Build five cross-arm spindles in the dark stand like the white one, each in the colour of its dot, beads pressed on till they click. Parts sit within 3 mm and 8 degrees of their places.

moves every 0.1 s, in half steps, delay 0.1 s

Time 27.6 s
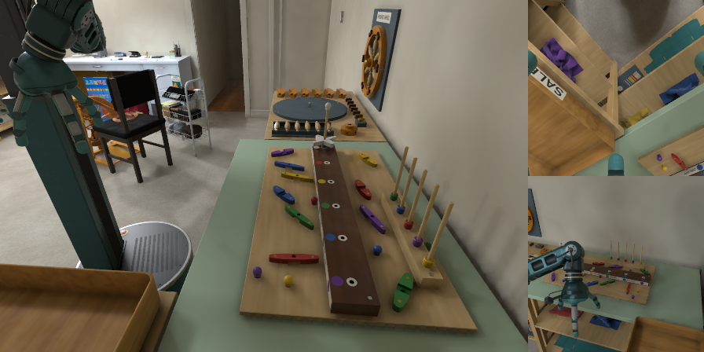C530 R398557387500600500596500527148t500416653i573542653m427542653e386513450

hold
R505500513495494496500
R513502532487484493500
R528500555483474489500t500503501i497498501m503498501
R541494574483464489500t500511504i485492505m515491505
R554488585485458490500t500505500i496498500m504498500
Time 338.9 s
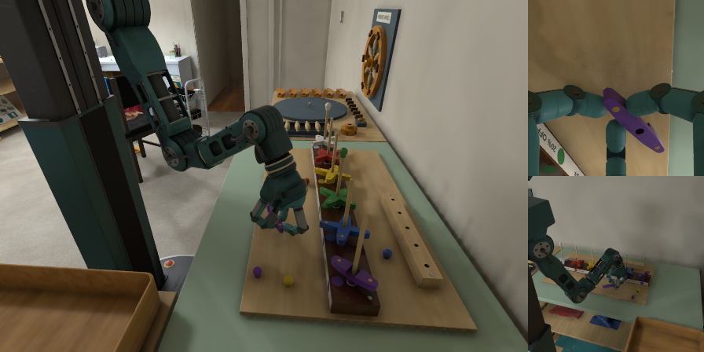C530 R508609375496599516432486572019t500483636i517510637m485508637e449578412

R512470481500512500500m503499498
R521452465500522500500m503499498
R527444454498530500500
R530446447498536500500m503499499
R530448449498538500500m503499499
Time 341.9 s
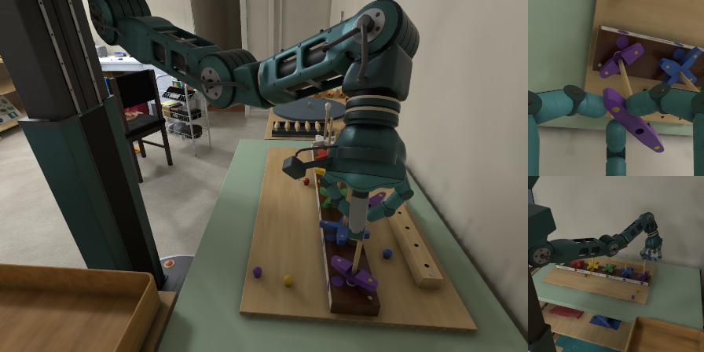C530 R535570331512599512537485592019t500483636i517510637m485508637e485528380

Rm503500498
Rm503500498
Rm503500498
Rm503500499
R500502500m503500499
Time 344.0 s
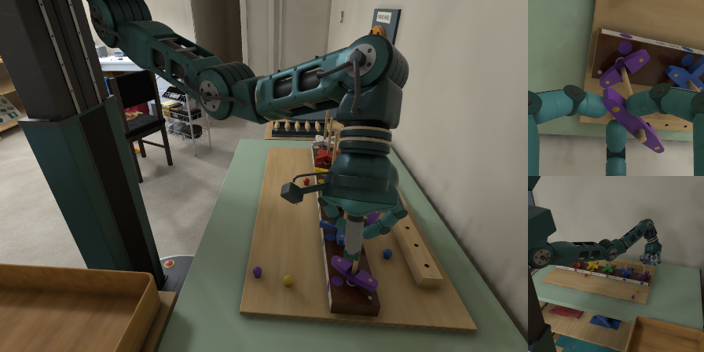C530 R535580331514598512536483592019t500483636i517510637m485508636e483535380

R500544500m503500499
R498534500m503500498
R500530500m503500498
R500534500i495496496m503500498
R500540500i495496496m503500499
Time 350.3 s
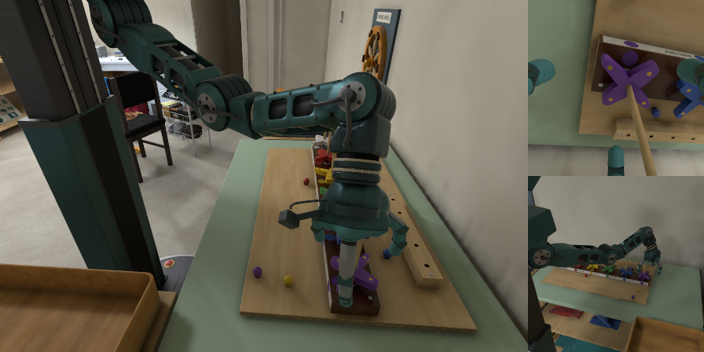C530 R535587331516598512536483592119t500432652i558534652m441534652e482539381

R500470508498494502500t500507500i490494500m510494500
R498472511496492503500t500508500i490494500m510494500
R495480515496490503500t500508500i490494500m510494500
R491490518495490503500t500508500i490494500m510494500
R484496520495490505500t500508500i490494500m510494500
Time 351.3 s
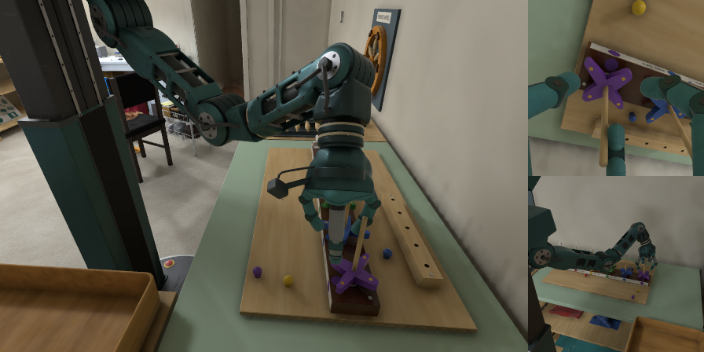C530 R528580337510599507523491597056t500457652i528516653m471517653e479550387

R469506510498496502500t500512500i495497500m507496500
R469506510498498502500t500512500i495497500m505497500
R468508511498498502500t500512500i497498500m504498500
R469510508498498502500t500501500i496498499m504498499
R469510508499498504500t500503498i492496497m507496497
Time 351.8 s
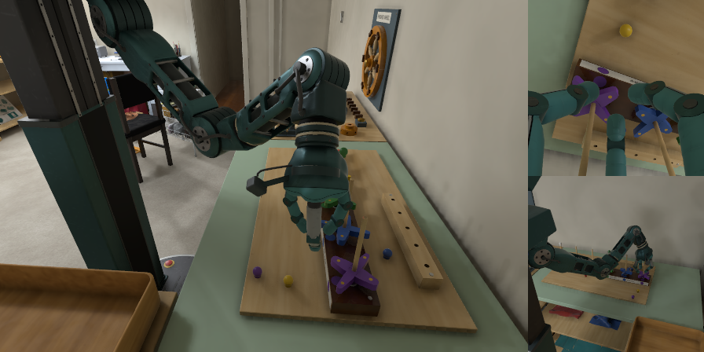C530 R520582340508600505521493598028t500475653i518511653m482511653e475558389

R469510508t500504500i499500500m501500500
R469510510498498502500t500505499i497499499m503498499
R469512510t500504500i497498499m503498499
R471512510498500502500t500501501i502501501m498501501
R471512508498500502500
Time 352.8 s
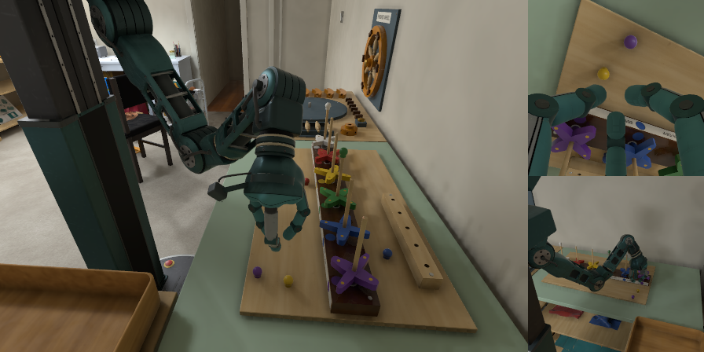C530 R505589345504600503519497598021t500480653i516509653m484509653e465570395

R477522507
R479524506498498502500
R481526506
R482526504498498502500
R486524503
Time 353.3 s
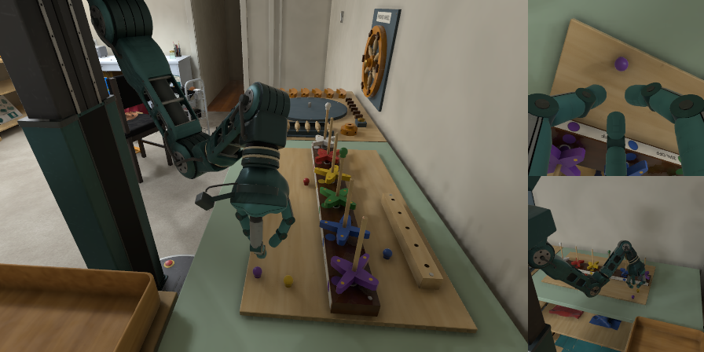C530 R498595346503600501518498598021t500481653i516509653m484509653e460575398

R490524502498498502500
R493524504
R495522503500498502500
R496520501
R498516500
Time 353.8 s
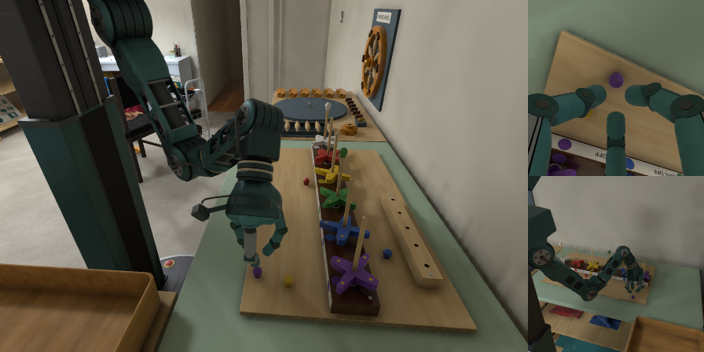C530 R496601347501600501516499599021t500481653i516509653m484509653e456578401

R498516500498498500500
R498514500
R498512500
R500506500
hold
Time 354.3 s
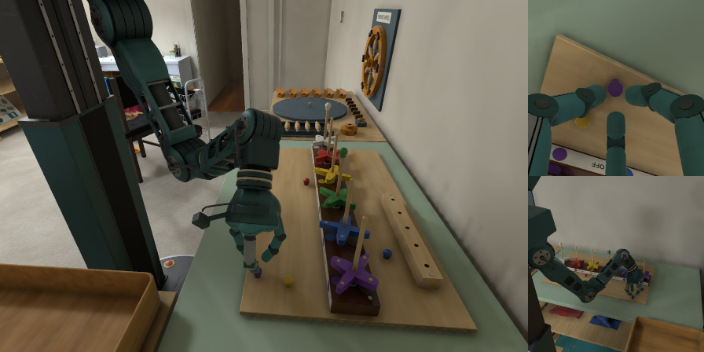C530 R495605347501600500515500599021t500481653i516509653m484509653e454580402

hold
R500516500500500502500
R500530500
R500534500
R502526500
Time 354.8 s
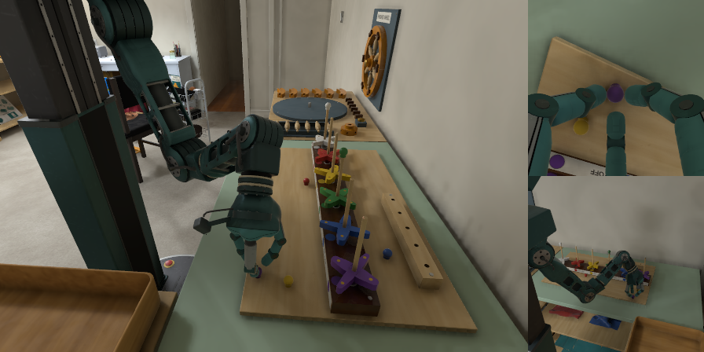C530 R495608347500600500515500599021t500481653i516509653m484509653e454580403

R502516500
R502510500
R500506500
hold
hold
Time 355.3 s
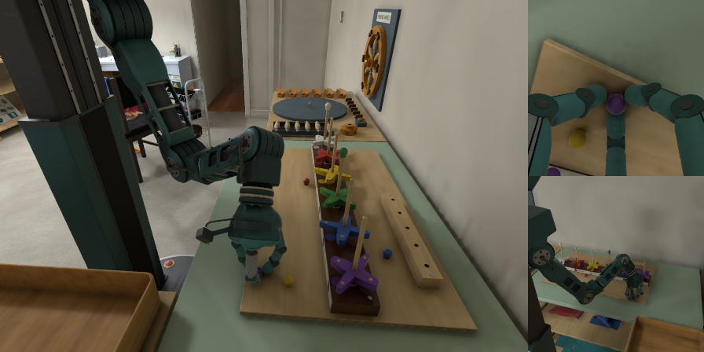C530 R496613347500600500515500599021t500481653i516509653m484509653e453581404

Rt500504500i497498500m503498500
Rt500506500i495497500m505497500
Rt500506500
Rt500502499i498499499m502499499
Rt500505497i494497496m506497496
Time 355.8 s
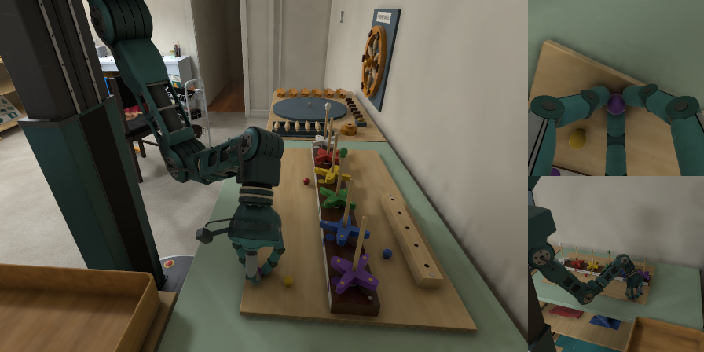C530 R496613347500600500515500599016t500484654i514508654m486508654e453581404

Rt500508495i491495494m510494494
Rt500507496i491495495m509495495
R500494500
R500488500
R500480500
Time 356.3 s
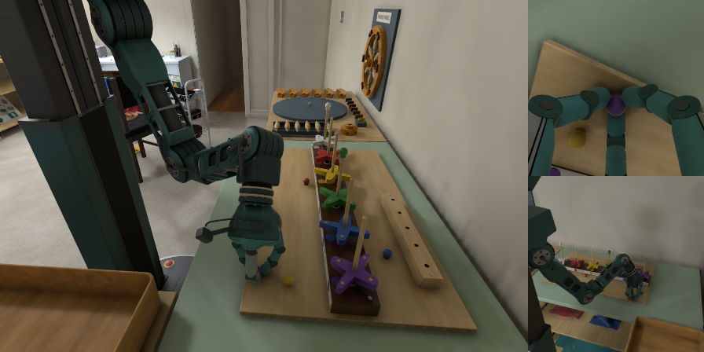C530 R496612347500600500515500599014t500485652i513508652m487508652e453581404

R500474502
R500470500
R500472500
R500482500
hold
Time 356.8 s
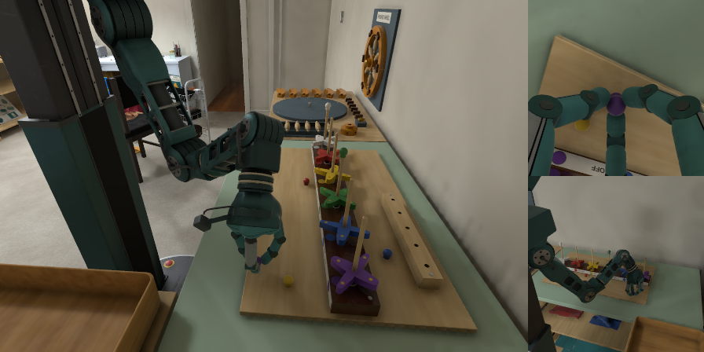C530 R496605347500600500515500599014t500485652i513508652m487508652e454580402

hold
hold
R502474500
R508446498
R525426493500498498500
R543422489502496498500
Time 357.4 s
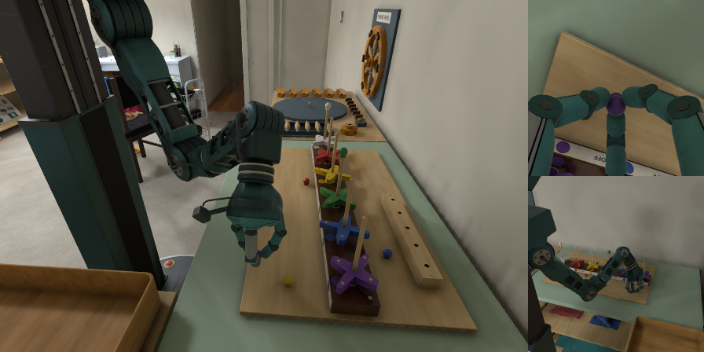C530 R496600347500600500515500599014t500485652i513508652m487508652e457578400

R562426485504496497500
R574434483504494497500
R582440481501494496500
R586444480501494496500
R586444480501496496500
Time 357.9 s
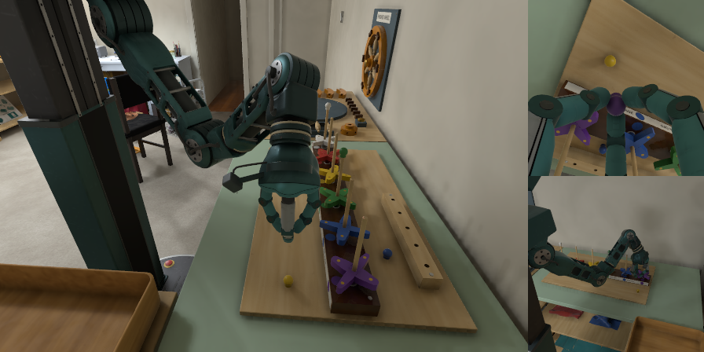C530 R512582343502600502511498599014t500485652i513508652m487508652e471563392

R583446479503496495500
R582448481501496494500
R574454481501496496500
R556468486
R539482492
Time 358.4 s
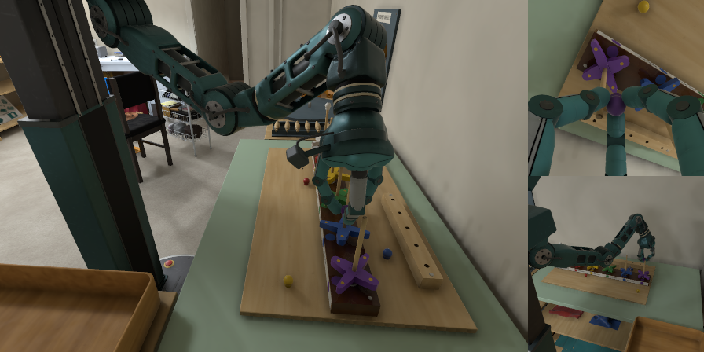C530 R534568338505600504507496600014t500485652i513508652m487508652e485542386

R520494496500500498500
hold
R500500498500500498500
R498500500
hold
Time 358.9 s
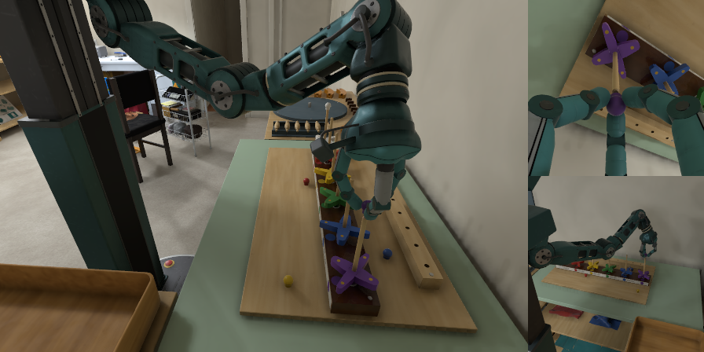C530 R539566337506600504506495600014t500485652i513508652m487508652e487535386

hold
hold
R500506500500500498500
R502510498
R502512498502500498500
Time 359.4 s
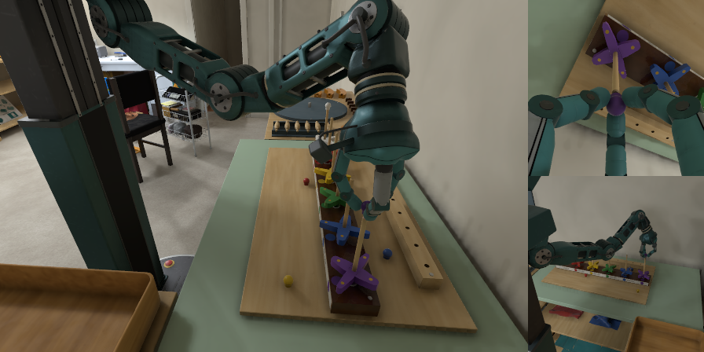C530 R539567337507600504506495600014t500485652i513508652m487508652e487536386

R500510498
R498510500
R500510502
R500512502
R500512500
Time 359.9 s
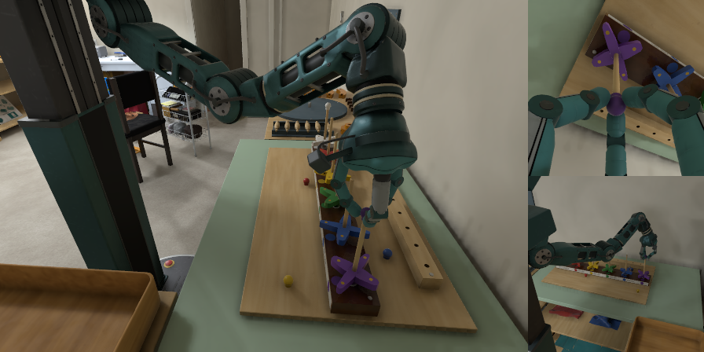C530 R539569336508600505506495600014t500485652i513508652m487508652e486538386

R500508500
hold
hold
Rt500504499i495497498m506497497
Rt500501500i499499500m501499500
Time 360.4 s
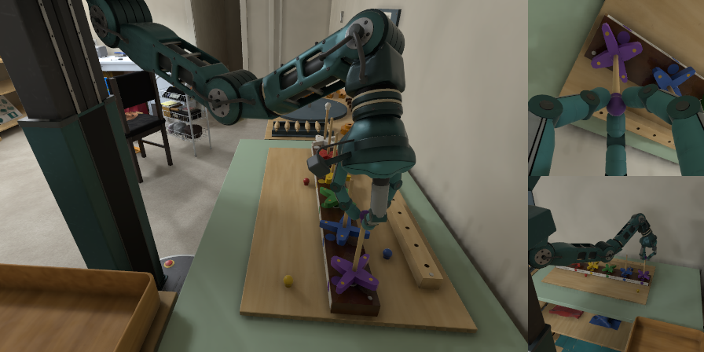C530 R539571336508600505506495600014t500485652i513508652m487508652e486538386

Rt500499500i501500500m499500500
Rt500499500i501501500m499501500
Rt500498499i502501499m498501499
Rt500498500m498501500
hold
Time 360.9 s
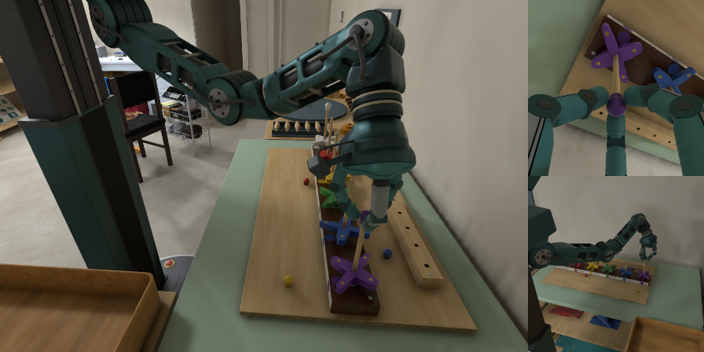C530 R539571336508600505506495600018t500483652i515509652m485509652e486538386

Ri501501500
R500496500t500499500i501501501
R500484500t500499500
R500474500498500502500t500504500i498499501m503498500
R502472502494500509500i496498500m504497500
R503478504491500516500i495497500
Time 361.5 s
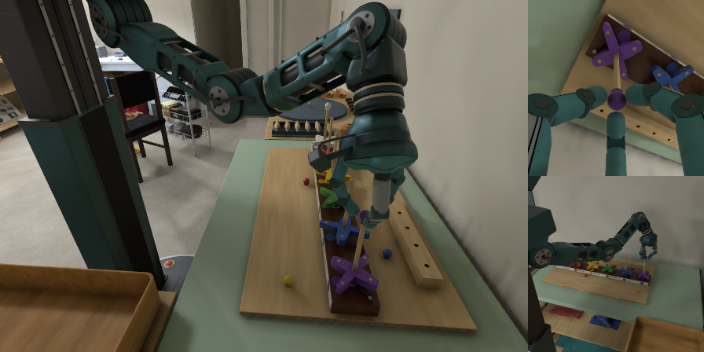C530 R539568336508600504506495600021t500482652i517510653m484509653e486537386

R503486504492500512500t500505500i495497500m505497500
R500496502i495497500m505497500
Rt500504500i495497500
Rt500505500i495497500m505497500
Ri495497500m505497500
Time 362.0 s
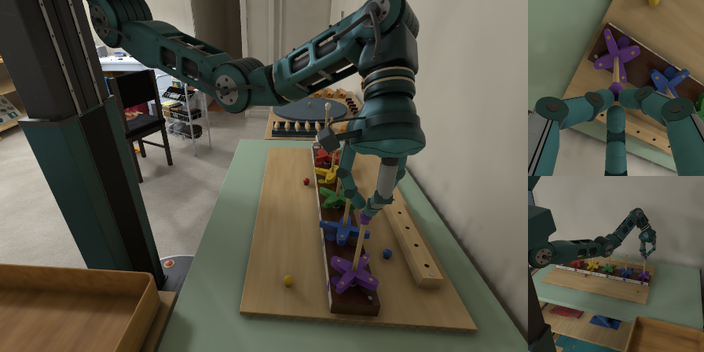C530 R539565337500600500506500600005t500489652i510506653m491505653e489533387

Rt500505500i495497499
Rt500504498i494496496m506497496
R500506500t500505498i493496496m507496496
R500510500i493496496
R500512500t500505498
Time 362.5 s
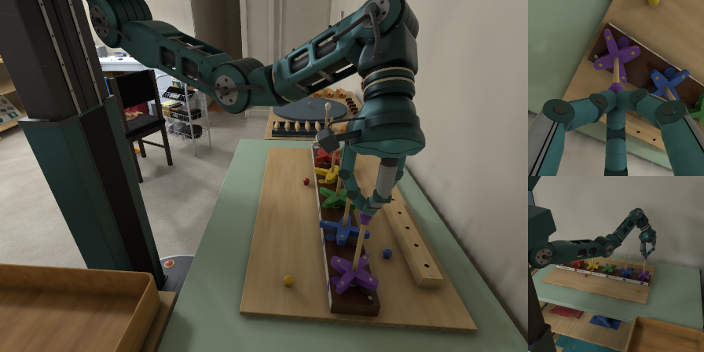C530 R539565337500600500506500600000t500492653i507504653m493504653e489533387

R500512500t500506497i491495495m509495495
R500516500t500507497i490494495m510494495
R500518500
R502522500
R502526500
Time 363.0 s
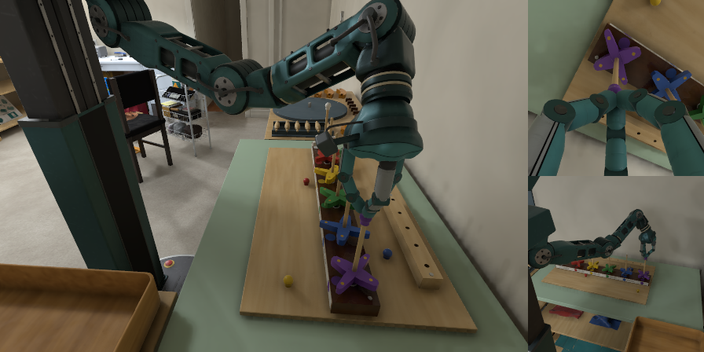C530 R539566337501600499506501600000t500493653i507504653m493504654e489534388

R500530500
R500534500
R504504499
hold
hold
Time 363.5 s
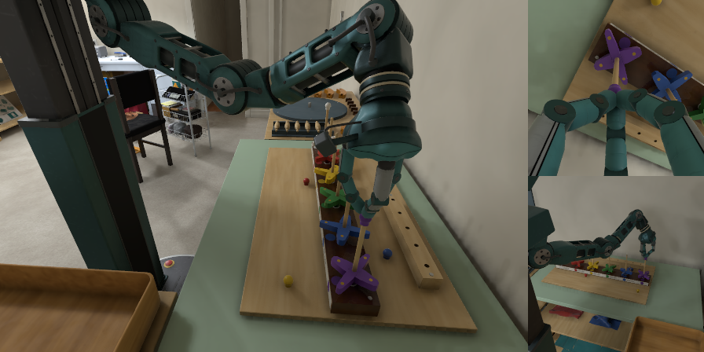C530 R539566337501600499506501600000t500492653i507504654m493504654e489534388

R500504500500500500500
hold
hold
R500504500
R498496500
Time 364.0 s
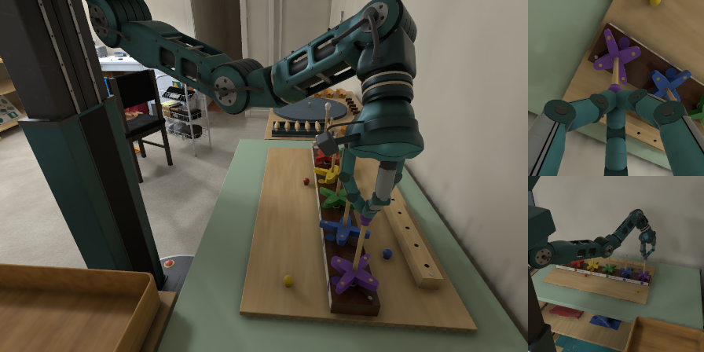C530 R539566337501600499506501600000t500493653i507504654m494504654e489534388

R496488503
R496486503t500507496
Rt500508496i489494494m511494494
Rt500509495i488493492m512493492
Rt500510495i487492492m513492492
